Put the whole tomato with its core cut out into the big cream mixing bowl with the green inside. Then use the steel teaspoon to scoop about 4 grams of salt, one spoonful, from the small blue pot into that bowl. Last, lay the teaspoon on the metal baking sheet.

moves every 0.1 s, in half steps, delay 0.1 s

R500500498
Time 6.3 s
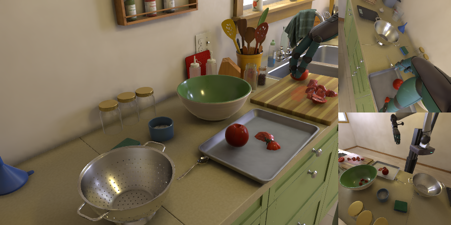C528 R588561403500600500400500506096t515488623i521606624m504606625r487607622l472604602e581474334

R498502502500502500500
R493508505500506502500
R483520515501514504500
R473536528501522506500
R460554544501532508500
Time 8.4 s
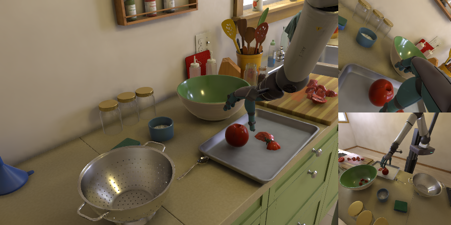C528 R550612446488597520449477583096t515488623i521606624m504606625r487607622l472604602e571495366

hold
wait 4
R500496498
hold
hold
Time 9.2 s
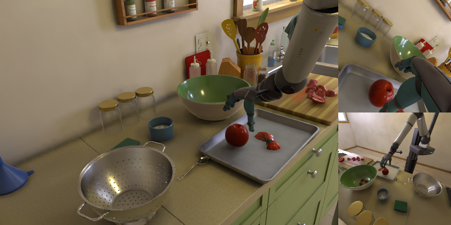C528 R550613447488597520449476583096t515488623i521606624m504606625r487607622l472604602e570496367

hold
R500506498
R500518500
R497538504
R496556509
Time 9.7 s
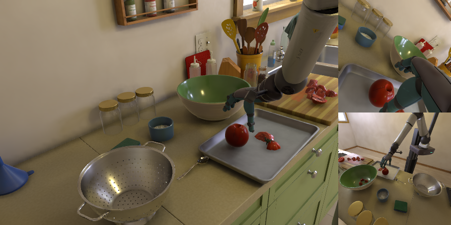C528 R550614447488597520449476583096t515488623i521606624m504606625r487607622l472604602e570496367

R494568511
R496570511
R494560509
R497548508e495542528
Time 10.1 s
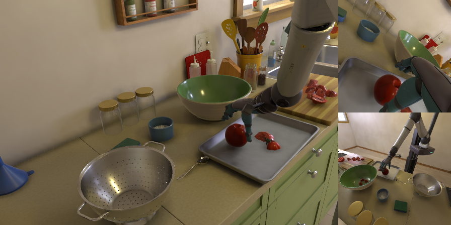C528 R549625449488597520449476583096t515488623i521606624m504606625r487607622l472604602e567505374

R499534506
R500526502
R500514500
hold
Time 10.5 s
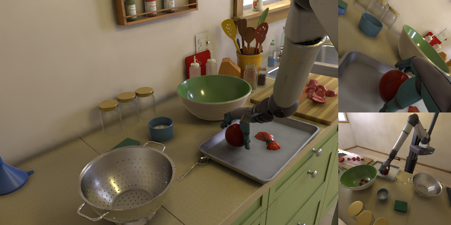C528 R549632450488597520449476583096t515488623i521606624m504606625r487607622l472604602e566511378

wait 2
Rt500505501i500495501m500495500r500495500l500497502
hold
Rt500505501i500493501m500495500r500495500l500497502
Rt500506500i500494500m500495500r500495500l500496502
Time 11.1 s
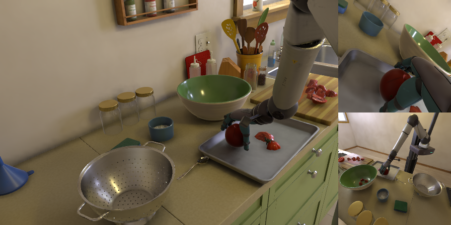C528 R549633450488597520449476583095t515492624i521601625m504603625r488603622l472602604e566512378

Rt500506500i500495500m500495500r500495500
Rt500505500i500496500m500495500r500495500l500497501
Rt500505500i500495500m500495500r500495500
Rt500506500m500495500r500495500
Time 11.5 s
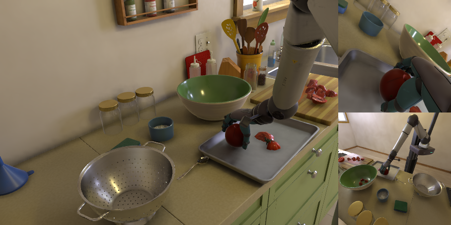C528 R549633450488597520449476583082t515499624i521595625m504597625r488597622l472598606e566512378

Rt500506500i500496500m500495500r500495500l501491504
Rt500506500i500495500m500495500r500495500l501485504
Rt500506500m500495500r500495500l501487503
Rt500502500i500495500m500495500r500495500l500494500
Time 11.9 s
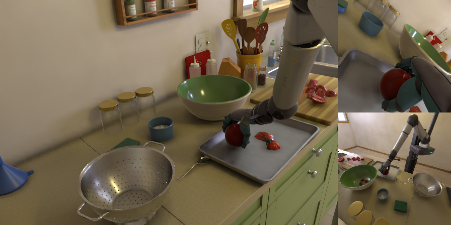C528 R549633450488597520449476583073t515503624i521590625m504591625r488590622l473589609e566512378

Rt500501500i500495500m500495500r500495500l500497499
Ri500495500m500495500r500495500l500496500
Ri500495500m500495500r500495500l500495500
Ri500499500m500495500r500495500l500495500
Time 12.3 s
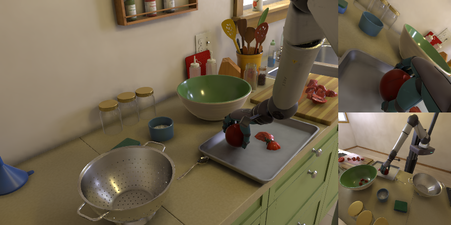C528 R549633450488597520449476583073t515500624i521588625m504589625r488585622l473581609e566512378

Rt500506501i500498500m500499500r500498500l500505500
R500500498t499510501i500496500m500499500
Rt500515501i500494500m500497500
Rt500516500i500493500
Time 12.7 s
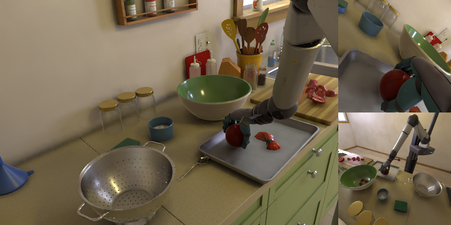C528 R549633450488597520449476583073t516500624i521587625m504588625r488584622l473582609e566512378

R500496498
R500486500502502502500
R497470504
R497448508502504502500
R494426511502506500500
